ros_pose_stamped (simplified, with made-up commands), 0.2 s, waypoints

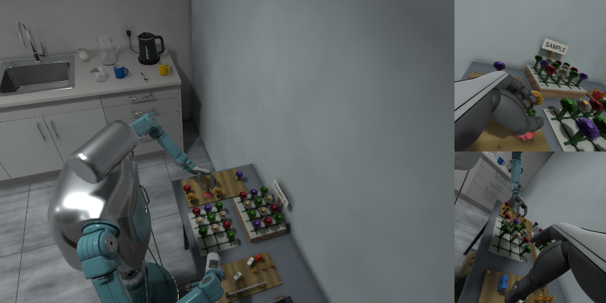R 412 -186 193, 5 25 -97, 19 95 26, 96, tips 15 -12 123, 21 106 124, 4 106 125. L 425 322 71, 25 -83 -50, -96 -28 0, 29, tips 15 -25 124, 21 -69 126, 4 -69 125. Base. Camera 343 -749 1424, 11 70 -70, 99 -9 6
right_pose: {position: {x: 0.4124, y: -0.1856, z: 0.1927}, orientation: {x: 0.097, y: 0.987, z: 0.129, w: 0.013}}
right_gripper: {position: 0.0960}
right_thumb: {thumb_x: 0.0151, thumb_y: -0.0120, thumb_z: 0.1231}
right_index: {index_x: 0.0212, index_y: 0.1057, index_z: 0.1242}
right_middle: {middle_x: 0.0040, middle_y: 0.1063, middle_z: 0.1253}
left_pose: {position: {x: 0.4252, y: 0.3222, z: 0.0714}, orientation: {x: 0.694, y: -0.518, z: 0.401, w: 0.299}}
left_gripper: {position: 0.0294}
left_thumb: {thumb_x: 0.0151, thumb_y: -0.0248, thumb_z: 0.1239}
left_index: {index_x: 0.0210, index_y: -0.0692, index_z: 0.1255}
left_middle: {middle_x: 0.0039, middle_y: -0.0692, middle_z: 0.1251}
base: {forward: 0.0000, left: 0.0000, turn_left: 0.000}

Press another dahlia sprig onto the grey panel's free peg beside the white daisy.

right_pose: {position: {x: 0.4127, y: -0.1857, z: 0.1926}, orientation: {x: 0.097, y: 0.987, z: 0.129, w: 0.013}}
right_thumb: {thumb_x: 0.0150, thumb_y: -0.0120, thumb_z: 0.1231}
right_index: {index_x: 0.0212, index_y: 0.1056, index_z: 0.1243}
left_pose: {position: {x: 0.4253, y: 0.3225, z: 0.0653}, orientation: {x: 0.695, y: -0.518, z: 0.400, w: 0.298}}
left_gripper: {position: 0.0299}
left_thumb: {thumb_x: 0.0153, thumb_y: -0.0245, thumb_z: 0.1239}
left_index: {index_x: 0.0213, index_y: -0.0694, index_z: 0.1254}
left_middle: {middle_x: 0.0039, middle_y: -0.0694, middle_z: 0.1251}
base: {forward: 0.0001, left: -0.0001, turn_left: 0.000}
